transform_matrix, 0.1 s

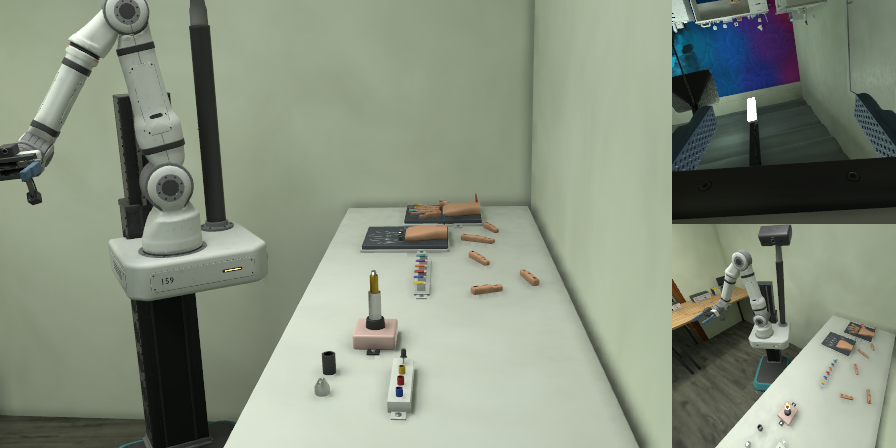R 249 -369 330, 92 -39 -9, 39 92 7, 110. Base. Camera 1856 -357 581, -89 39 -25, 41 91 -4
matrix: -0.053 0.394 0.918 0.249 0.104 0.916 -0.387 -0.369 -0.993 0.075 -0.090 0.330; gripper: 0.110
base: 0.000 0.000 0.000

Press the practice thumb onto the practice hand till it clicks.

matrix: -0.054 0.395 0.917 0.249 0.103 0.916 -0.388 -0.369 -0.993 0.074 -0.090 0.330
base: 0.015 0.002 0.079
